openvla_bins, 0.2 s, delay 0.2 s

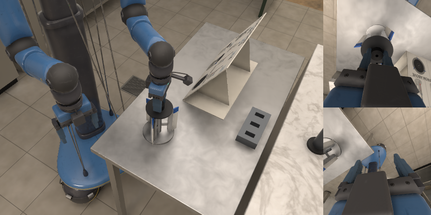R -253 70 891, -3 65 76, -82 42 -39, 94. L -8 -12 1017, -3 65 76, 32 -72 62, 34. Base. Camera 934, 3 -65 -76

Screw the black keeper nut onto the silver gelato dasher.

128 128 128 128 128 128 255 128 128 128 127 158 163 120 128 128 128
